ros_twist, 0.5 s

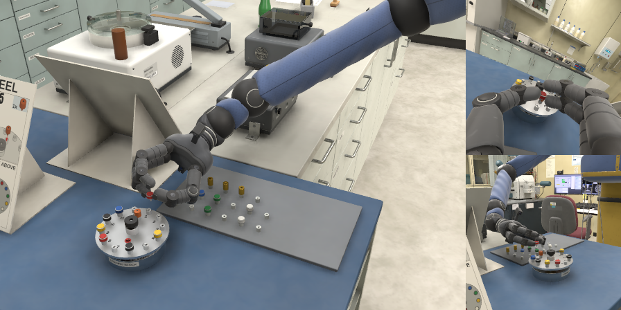R 873 27 96, 17 98 -9, 93 -13 35, 4, tips 0 -16 158, 15 9 159, -15 13 160. Base. Camera 490 667 659, 27 -79 -55, -95 -32 0

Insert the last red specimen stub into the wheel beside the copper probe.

twist: {linear: {x: 0.000, y: -0.001, z: -0.016}, angular: {x: 0.01, y: 0.01, z: 0.01}}
gripper: {position: 0.002}
thumb: {thumb_x: 0.000, thumb_y: 0.000, thumb_z: 0.000}
index: {index_x: 0.000, index_y: 0.000, index_z: 0.000}
middle: {middle_x: 0.000, middle_y: 0.000, middle_z: 0.000}
cmd_vel: {linear: {x: 0.000, y: 0.000}, angular: {z: 0.000}}
